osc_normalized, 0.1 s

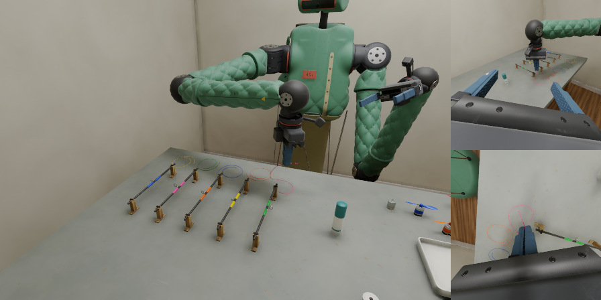R 772 -132 910, -2 0 -100, 93 37 -2, 1. L 627 136 1073, 62 -76 -21, -77 -54 -34, 110. Camera 1506 -152 1304, -87 -21 -44, -22 97 -2

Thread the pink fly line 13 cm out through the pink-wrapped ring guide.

[0.000, -0.013, 0.057, -0.004, 0.002, 0.116, 0.93, 0.000, 0.000, 0.000, 0.000, 0.000, 0.000, -1.00]
